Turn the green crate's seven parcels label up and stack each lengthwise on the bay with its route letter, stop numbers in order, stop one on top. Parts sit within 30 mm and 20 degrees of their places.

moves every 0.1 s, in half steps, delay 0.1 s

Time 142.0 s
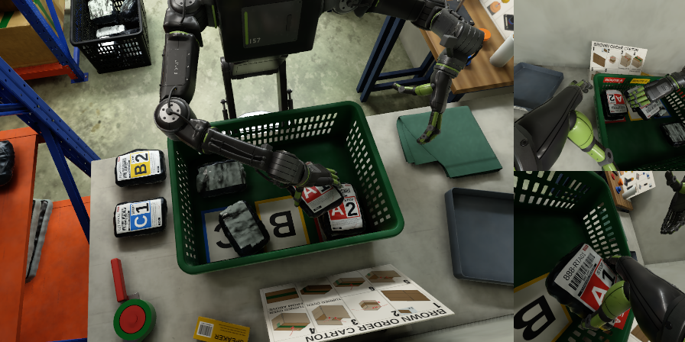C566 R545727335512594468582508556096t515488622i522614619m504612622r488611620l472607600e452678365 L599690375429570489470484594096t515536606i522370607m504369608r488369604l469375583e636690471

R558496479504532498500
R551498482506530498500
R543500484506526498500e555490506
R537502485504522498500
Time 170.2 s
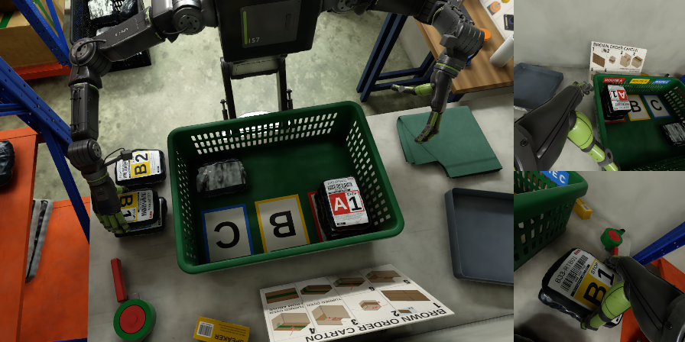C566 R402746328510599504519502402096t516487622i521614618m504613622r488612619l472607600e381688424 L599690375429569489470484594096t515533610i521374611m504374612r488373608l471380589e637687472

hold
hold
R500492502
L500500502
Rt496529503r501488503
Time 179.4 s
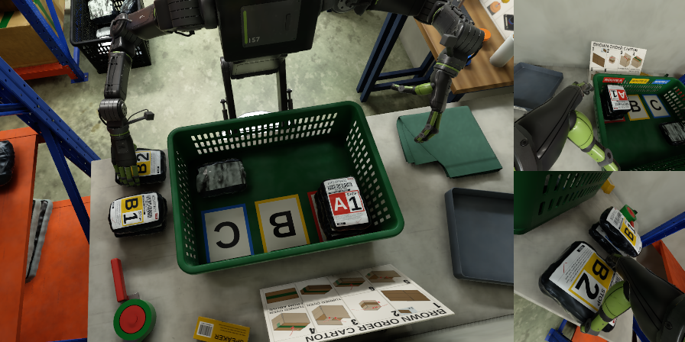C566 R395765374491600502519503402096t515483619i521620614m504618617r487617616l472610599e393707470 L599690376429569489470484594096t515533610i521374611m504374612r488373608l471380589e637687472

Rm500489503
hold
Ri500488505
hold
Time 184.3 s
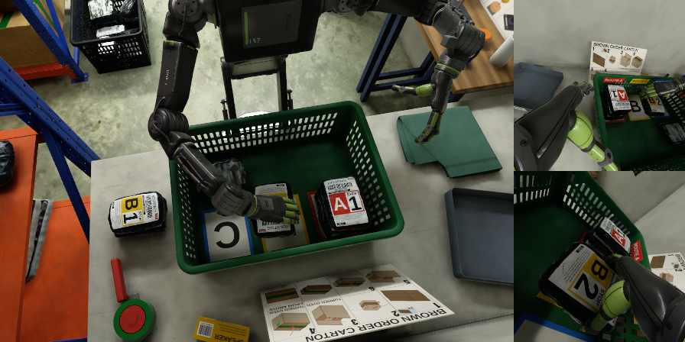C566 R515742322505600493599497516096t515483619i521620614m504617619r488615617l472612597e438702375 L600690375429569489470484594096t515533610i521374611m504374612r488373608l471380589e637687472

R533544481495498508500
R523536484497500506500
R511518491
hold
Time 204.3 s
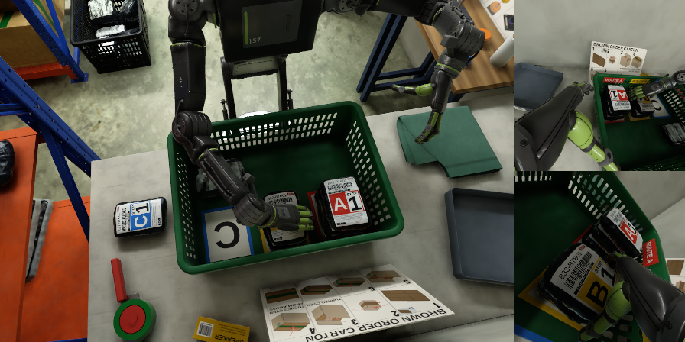C566 R522749319500600491597503524096t516471613i521627609m504625613r488624610l471621589e455702374 L599690375429569489470484594096t515533610i521374611m504374612r488373608l471380589e637687472

hold
hold
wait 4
R498492502
R498468502
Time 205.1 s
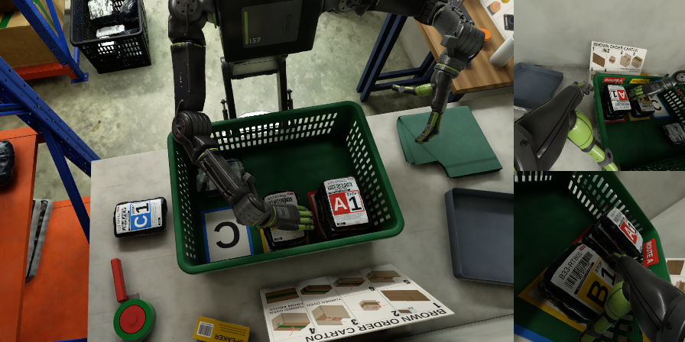C566 R522749319499600491597503524096t515468611i521624611m504625613r488625609l470621588e455702374 L599690375429569489470484594096t515533610i521374611m504374612r488373608l471380589e637687472

R498440500
R498428500
R496434502e493472487
R498458502e495478490
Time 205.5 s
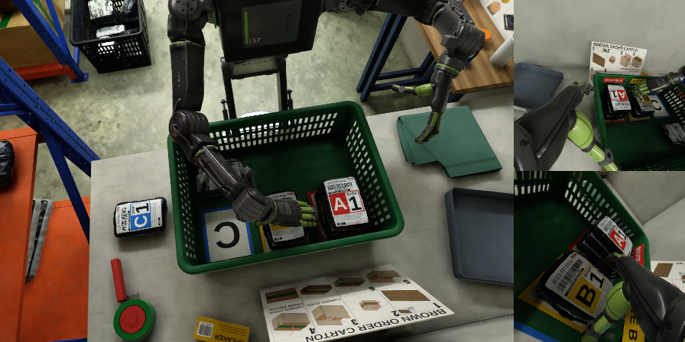C566 R522737318500600491597503524096t515468611i521624611m504625613r488625609l470621588e453699372 L599690375429569489470484594096t515533610i521374611m504374612r488373608l471380589e637687472

R498486502
hold
hold
hold
hold
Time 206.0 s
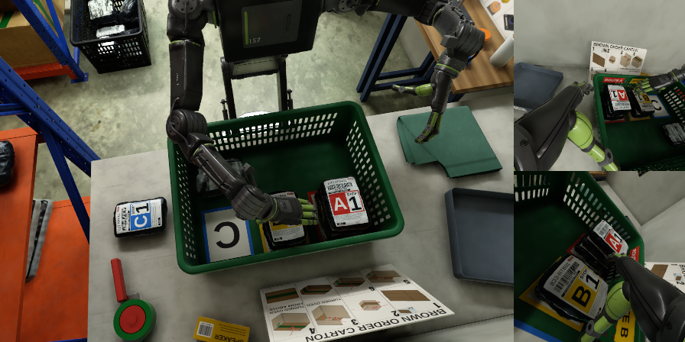C566 R522734318499600491597503524096t515468611i521624611m504625613r488625609l470621588e452696371 L599690375429569489470484594096t515533610i521374611m504374612r488373608l471380589e637687472

B500496500
B500485500
B500470500
B500456500
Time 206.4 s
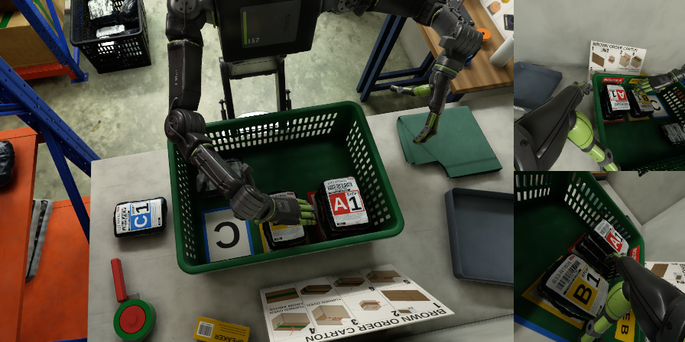C566 R520734318499600491597503524096t515468611i521624611m504625613r488625609l470621588e450696370 L597691375428569489470484594096t515533610i521374611m504374612r488373608l471380589e635687472

B500448501
B500446501
B500450500
B500461500
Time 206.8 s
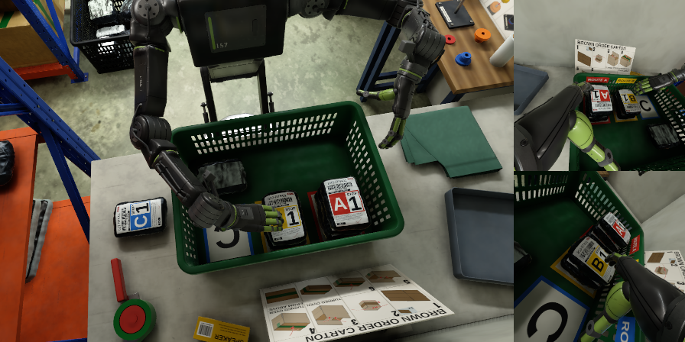C566 R495734313500600491597502524096t515468611i521624611m504625613r488625609l470621588e429697366 L572690370429570489470484594096t515533610i521374611m504374612r488373608l471380589e614686468

B500475501
hold
hold
hold
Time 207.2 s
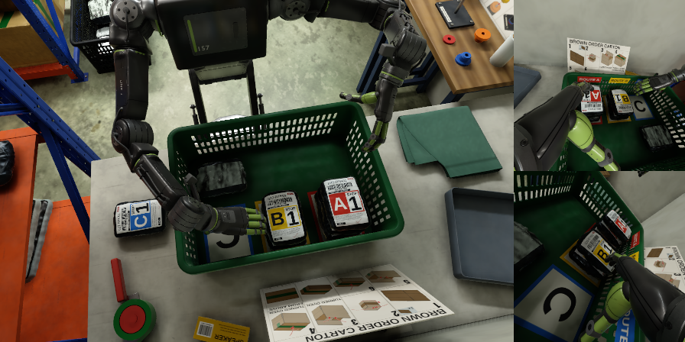C566 R487734312500600491597502524096t515468611i521624611m504625613r488625609l470621588e418696364 L564690369429569489470484594096t515533610i521374611m504374612r488373608l471380589e602687466

hold
hold
hold
hold
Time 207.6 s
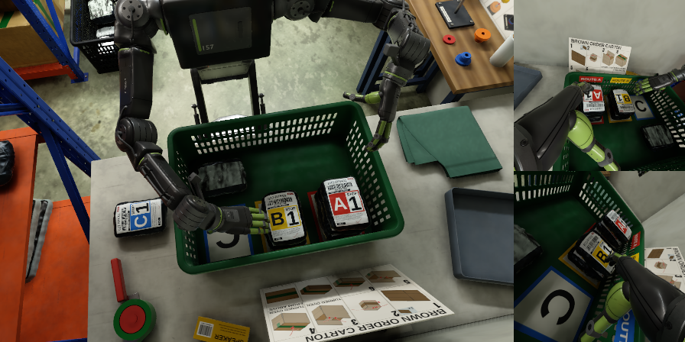C566 R488734312499600491597503524096t515468611i521624611m504625613r488625609l470621588e418696364 L565690369429569489470484594096t515533610i521374611m504374612r488373608l471380589e603687466

hold
hold
hold
R488490497502504494500 L478488498490508497500t500502498i500498498m500498498r500498498l499497496
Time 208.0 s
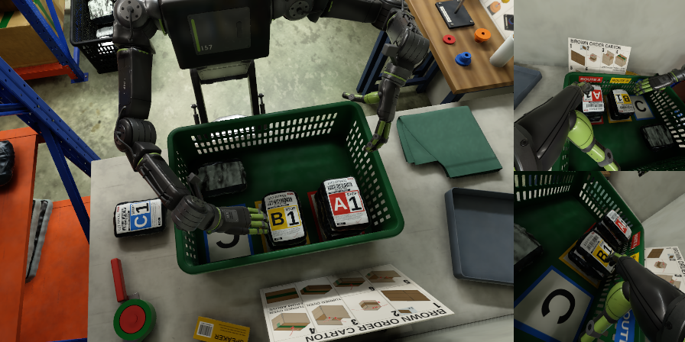C566 R488734312499600491597503524096t515468611i521624611m504625613r488625609l470621588e418696364 L565690369429569489470484594096t515533610i521374611m504374612r488373608l471380589e602687466

R475484490501510488500 L455480492481516492500
R467478487501514482500 L441474491475522488500
R465474485502516480500 L437472491471524488500l499497496
R469472487502518480500 L437474491469524491500
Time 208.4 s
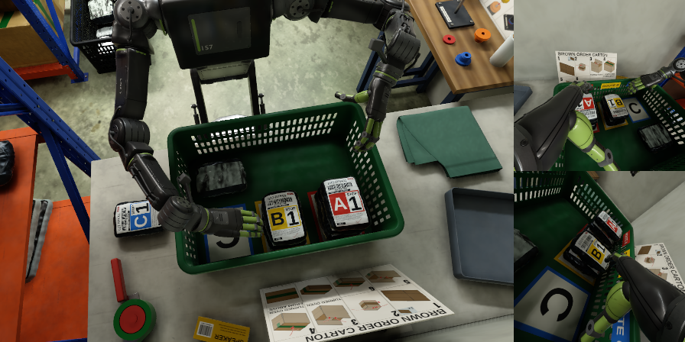C566 R484731310509599492598493516096t515468611i521624611m504625613r488625609l470621588e413698365 L556687367432572488482500598096t515534608i521372609m504372610r487371606l471379589e603686464

R475472490500518480500 L439474493469524491500
R480472496502518480500 L439476495469524489500
R484470495503520482500 L438478497469524489500
R488472497503522482500 L436478497471524488500
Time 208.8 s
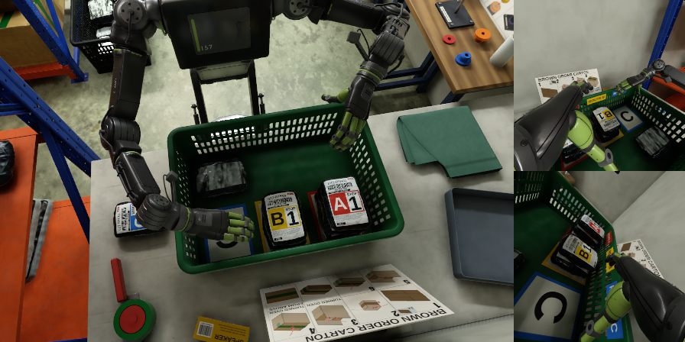C566 R479725307522597491598478502096t515468611i521624611m504625613r488625609l470621588e406701368 L543682365435574483501523597096t515535608i521372609m504372610r487371606l471379588e603688459

R490472501503522482500 L436480497471526488500
R488474503503522484500 L435482495471526488500
R488472505503522484500 L435484495471526488500
R491472507503522484500 L435484495471526488500
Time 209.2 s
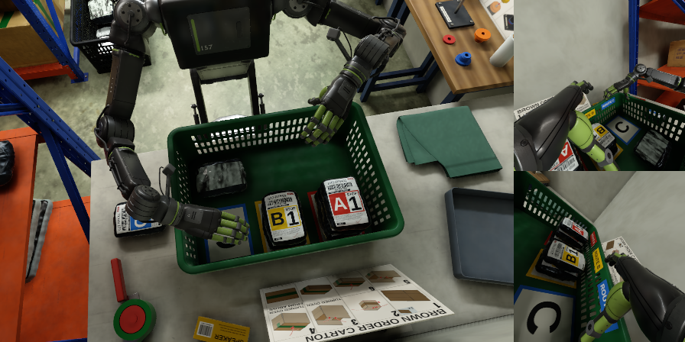C566 R478719307533594489593466486096t515468611i521624611m504625613r488625609l470621588e400705371 L530678364439576479522542588096t515535608i521372609m504372610r487371606l471379588e600694450

R491472507503522486500 L436486497473526486500
R489474509505522486500 L436488497473526486500
R489474511505522486500 L437490495473526486500
R489476513507522487500 L437492495475526486500
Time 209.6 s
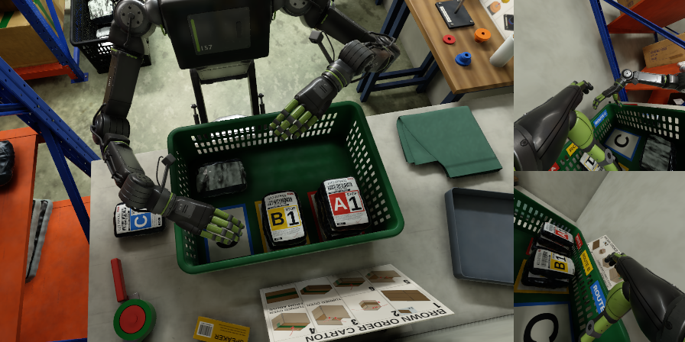C566 R476713308541590485585456469096t515468611i521624611m504625613r488625609l470621588e395709376 L516676362442578475543555571096t515535608i521372609m504372610r487371606l471379588e596699437

R487474513507522487500 L437494495475528484500
R485476515507522487500 L440496497475528484500
R485474515509522487500 L442498497477528486500
R483476517511522489500 L444502497477528486500
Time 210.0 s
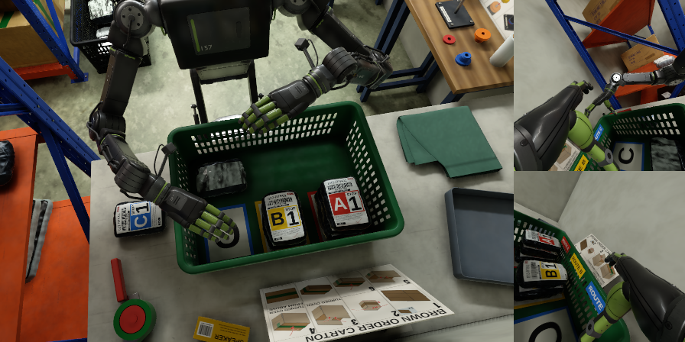C566 R473708311547587483573451453096t515468611i521624611m504625613r488625609l470621588e390712380 L503675361446579472563560549096t515535608i521372609m504372610r487371606l471379588e589701424

R479476518511522489500 L444506497477530484500
R477476518513522489500 L446510496479530484500
R475476518513522489500 L448512496479530484500
R473476518515520491500 L452518498479530486500
